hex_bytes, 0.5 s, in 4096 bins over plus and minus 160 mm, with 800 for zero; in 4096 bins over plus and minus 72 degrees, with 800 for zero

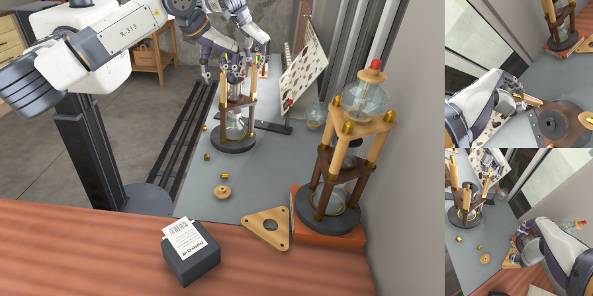R -7 286 670, 1 100 0, 89 -1 45, 45, tips 15 17 124, 24 77 126, 7 76 126, -10 40 66, -22 39 59. L 121 362 970, 0 100 0, -92 0 39, 17, tips 16 -29 124, 24 -60 125, 6 -62 125, -10 -42 56, -22 -41 51. Base. Camera 710, 0 61 79, 100 0 0

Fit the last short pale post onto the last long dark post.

8008008008008008008988008008008008008008008008008008008008008008008148078978107E6801F94800800800800800800800800800800800800800800800800800800
